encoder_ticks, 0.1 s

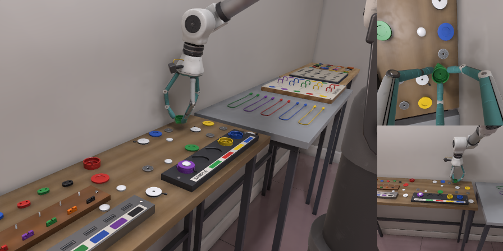R joints 74 60 -109 68 -87 49 -136, 563 -447 41, 14 0 -99, 82 -57 12, 34, tips 0 -22 199, 21 12 199, -21 12 199. Torso joints 508. Base. Camera 21 338 374, 51 -78 -35, -82 -56 6
2895,2725,805,2822,1059,2601,501,34,0,-22,199,21,12,199,-21,12,199,508,0,0,2048

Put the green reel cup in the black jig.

2942,2759,788,2940,997,2647,806,19,0,-9,195,3,2,193,-5,3,193,508,0,0,2048
